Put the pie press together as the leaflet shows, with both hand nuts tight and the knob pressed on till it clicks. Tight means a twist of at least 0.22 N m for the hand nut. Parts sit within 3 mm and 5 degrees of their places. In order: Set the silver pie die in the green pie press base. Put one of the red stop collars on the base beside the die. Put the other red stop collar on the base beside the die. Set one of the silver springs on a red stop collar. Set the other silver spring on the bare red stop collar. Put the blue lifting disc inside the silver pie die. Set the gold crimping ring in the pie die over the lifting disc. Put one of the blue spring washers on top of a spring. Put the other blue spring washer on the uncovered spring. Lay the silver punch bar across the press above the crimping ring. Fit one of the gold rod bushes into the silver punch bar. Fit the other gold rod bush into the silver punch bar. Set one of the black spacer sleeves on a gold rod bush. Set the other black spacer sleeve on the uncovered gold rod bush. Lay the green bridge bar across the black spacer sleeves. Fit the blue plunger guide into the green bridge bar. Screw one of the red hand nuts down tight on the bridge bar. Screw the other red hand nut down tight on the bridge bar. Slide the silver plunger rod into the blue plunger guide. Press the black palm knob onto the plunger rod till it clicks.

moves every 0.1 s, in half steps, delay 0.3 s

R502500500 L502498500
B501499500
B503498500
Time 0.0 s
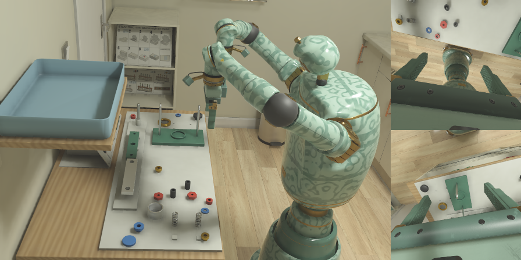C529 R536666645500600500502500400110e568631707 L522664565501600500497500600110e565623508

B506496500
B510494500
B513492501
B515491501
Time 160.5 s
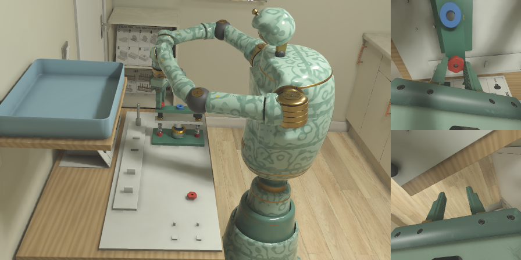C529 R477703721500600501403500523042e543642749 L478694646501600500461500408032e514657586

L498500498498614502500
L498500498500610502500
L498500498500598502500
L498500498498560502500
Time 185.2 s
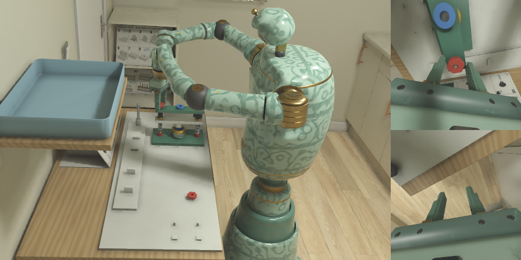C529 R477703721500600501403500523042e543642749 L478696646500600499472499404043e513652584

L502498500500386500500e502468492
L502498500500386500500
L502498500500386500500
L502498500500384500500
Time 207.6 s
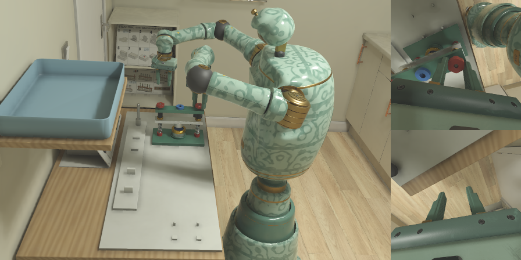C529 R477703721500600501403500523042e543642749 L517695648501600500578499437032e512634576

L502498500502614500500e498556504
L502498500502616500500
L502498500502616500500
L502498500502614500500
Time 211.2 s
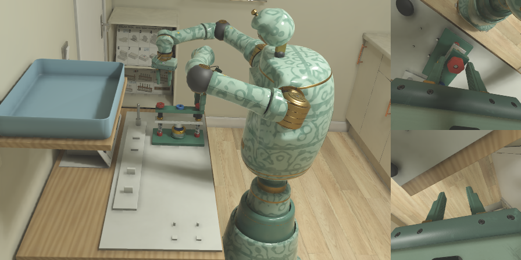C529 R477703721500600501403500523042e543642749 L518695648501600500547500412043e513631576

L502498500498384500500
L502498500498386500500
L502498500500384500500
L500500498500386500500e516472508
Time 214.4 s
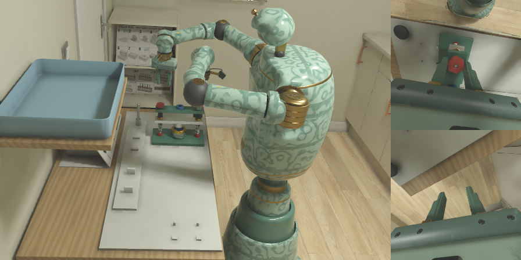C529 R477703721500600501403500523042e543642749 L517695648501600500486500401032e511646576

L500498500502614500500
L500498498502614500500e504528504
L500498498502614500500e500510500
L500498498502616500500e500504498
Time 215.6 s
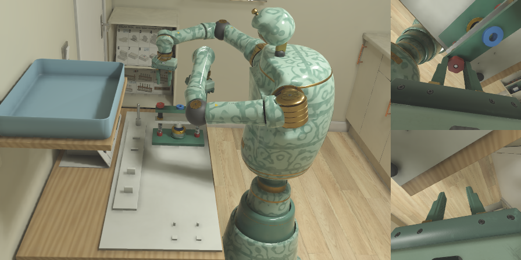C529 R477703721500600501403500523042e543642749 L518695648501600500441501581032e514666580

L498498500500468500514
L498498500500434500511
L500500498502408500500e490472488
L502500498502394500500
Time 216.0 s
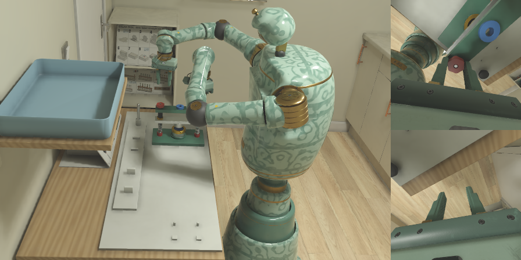C529 R477703721500600501403500523042e543642749 L518695648501600500448500585032e514667580

L502498498500386500500
L502498500500384500500e494456492
L502498500500386500500
L502500500500386498500
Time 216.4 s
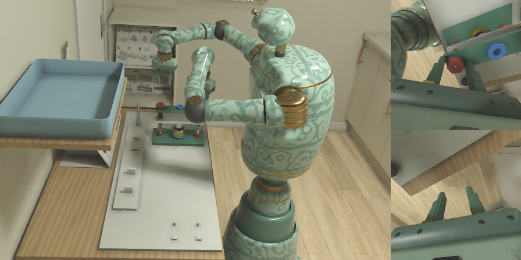C529 R477703721501600501403500523042e543642749 L518695648501600500409501541043e512661578

L500500500500384498500
L500498500500386500500
L502498500500386500500
L502498498500386500500
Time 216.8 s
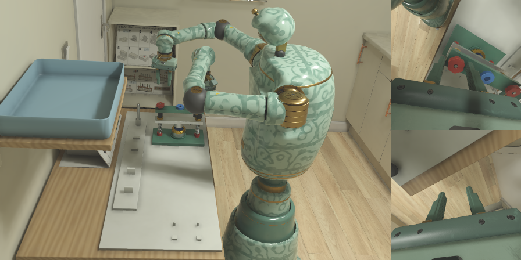C529 R477703721500600501403500523042e543642749 L518695648501600500408501460043e511651576

L502498498500386500500
L502498500500384500500e506458498
L502498500500386498500
L502500500500386498500
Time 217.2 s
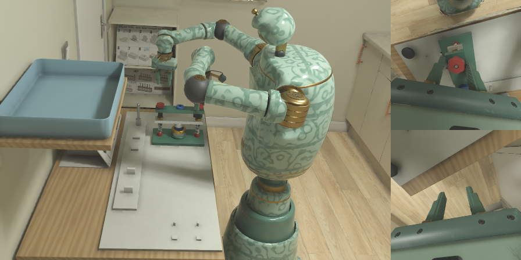C529 R477703721500600501403500523042e543642749 L518695648501600500467500406043e511640575

L502498500500386500500
L502498500500384500500
L502498498500384500500
L502500498500386498500
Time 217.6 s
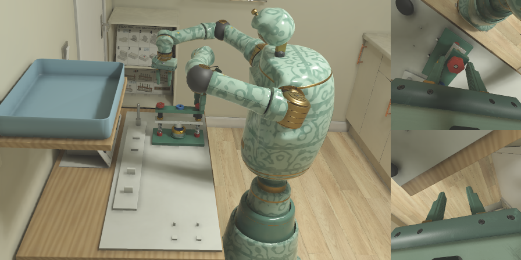C529 R477703721500600501403500523042e543642749 L517695648501600500548500412043e513631576

L502500500500388498500e526448516
L500498500500386498500
L500498500500386500500e524460516
L500498498500386500500e512482508
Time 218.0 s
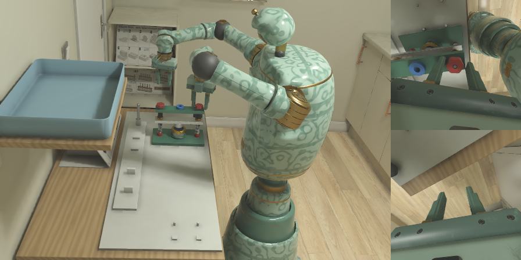C529 R477703721500600501403500523042e543642749 L518695648501600501597499476043e517620578

L502498498500386500500e502498504
L502500498500394498500e500500500
L502500500500432498500
L500500500500472500500e500500500
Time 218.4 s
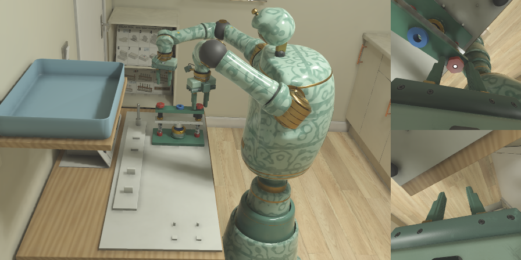C529 R477703721500600501403500523042e543642749 L518695648500600501583499556043e522612581

L500498500
L500498500500500500479
hold
hold
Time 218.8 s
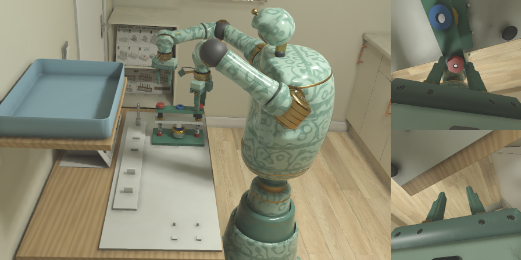C529 R477703721500600501403500523042e543642749 L518695648501600501545499589043e522611581

hold
L502500500500508500500
L502500500500546500500
L502500500500588500500
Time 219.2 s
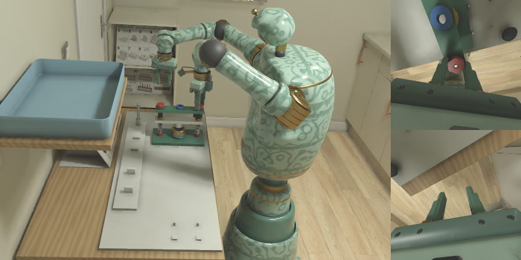C529 R477703721500600501403500523042e543642749 L517695648501600501545499590032e522612581

L502500500500610500500
L502500500500618500500
L502500500502616500500
L502500500502616500500
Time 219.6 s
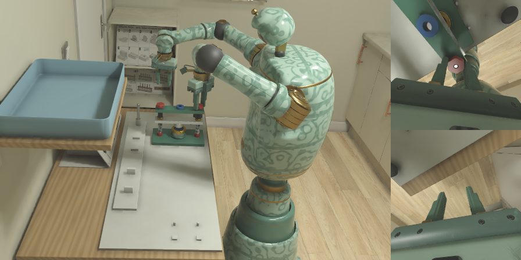C529 R477703721500600501403500523042e543642749 L517695648501600500577499564032e519615579

L502500502502618500500
L502500502502614500500
L502500502502616500500
L502498500502616500500
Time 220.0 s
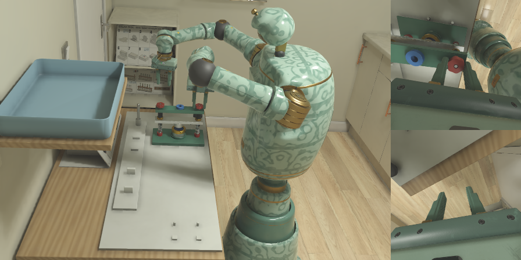C529 R477703721500600501403500523042e543642749 L517695648501600500599499486032e514627576

L502498500502616500500
L502498500502616500500
L502498500502616500500
L502498500502614500500
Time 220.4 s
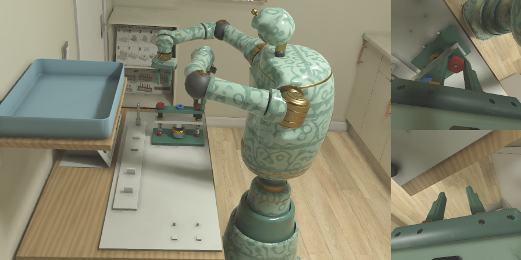C529 R477703721500600501403500523042e543642749 L517695648501600500556499417032e512637575

L502498500502614500500e500556504
L502498500502614500500
L502498500502616500500
L500498500502616500500
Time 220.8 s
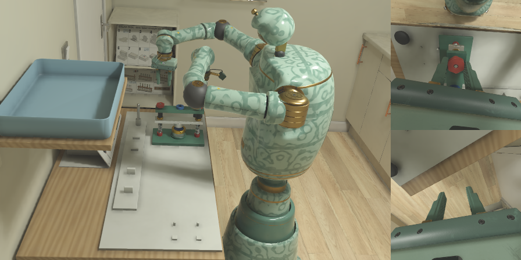C529 R477703721500600501403500523042e543642749 L517695648501600499477500403032e511647576

L500498500502614500500
L500498500502612500500e504528502
L500500500502614500500e502514500
L500500500502616500500e502510500
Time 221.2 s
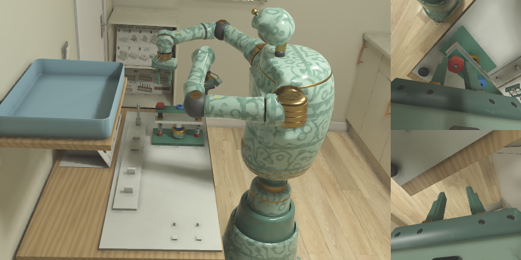C529 R477703721500600501403500523042e543642749 L518696648501600499412500452032e512657578

L500500498500614500500
L500500498500612500500
L500500498500600500500
L498500500502580500500
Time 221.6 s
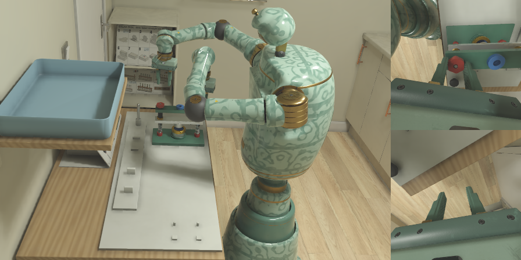C529 R477703721500600501403500523042e543642749 L518696648501600500405501532032e512661578

L498500500502546500500
hold
L498500500500502502500
hold
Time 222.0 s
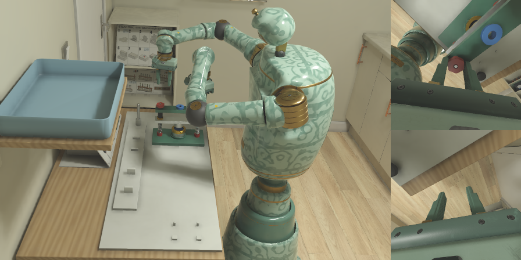C529 R477703721500600501403500523042e543642749 L518696648501600500445500583032e514667580

hold
L498500500500498502515
L498500500500498500511
hold
hold
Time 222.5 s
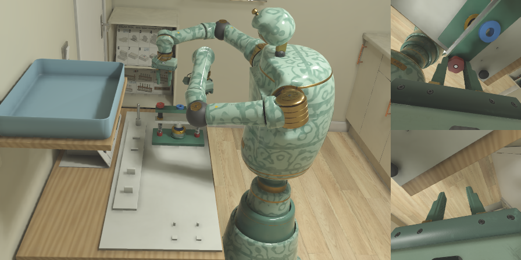C529 R477703721500600501403500523042e543642749 L518696648501600500448500585032e514667581

L502498498500496502500
L502498498500470502500
L502498500500438500500e494486494
L502500500500410498500
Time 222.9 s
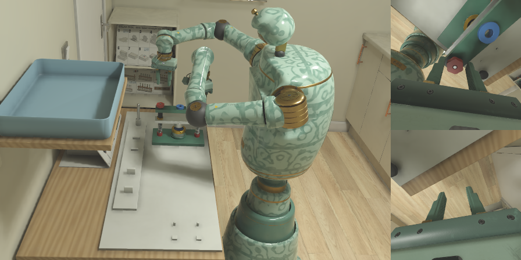C529 R477703721500600501403500523042e543642749 L517696648501600500447501585043e514667581

L500500500500394500500
L500498498500386500500
L502498498502384500500e492456486
L502498500502386500500
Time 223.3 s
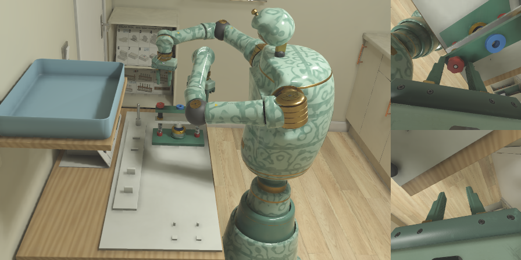C529 R477703721500600501403500523042e543642749 L518696648501600500419501558043e513664580

L502498500500388498500
L502498500500386498500
L502498500500386500500e498456492
L502498500500386500500
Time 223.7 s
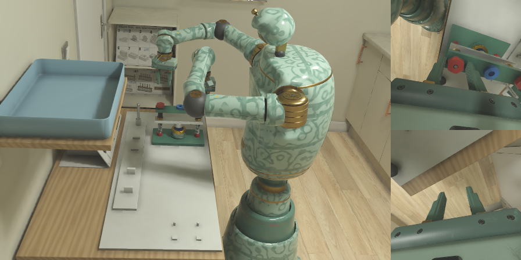C529 R477703721500600501403500523042e543642749 L518696648500600500402500480043e511654577

L502500500500384498500
L500498500500386498500
L502498498500386500500
L502498498500386500500
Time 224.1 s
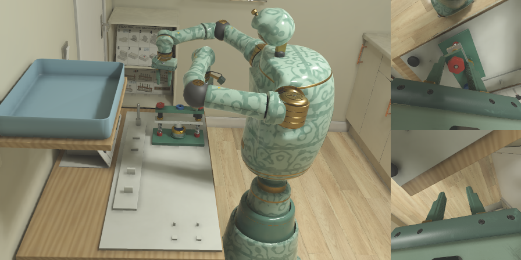C529 R477703721501600501403500523042e543642749 L518696648501600500449500414043e511644576

L502498500500384500500
L502498500500386498500
L502500500500386498500
L502500500500384500500
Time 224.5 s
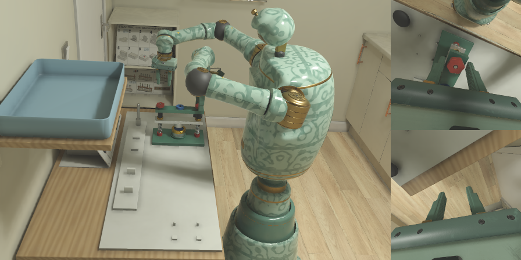C529 R477703721500600501403500523042e543642749 L518696648501600500529500404043e512633575

L502498500500386500500
L502498498500386498500
L500500498500386498500
L500500500498386500500
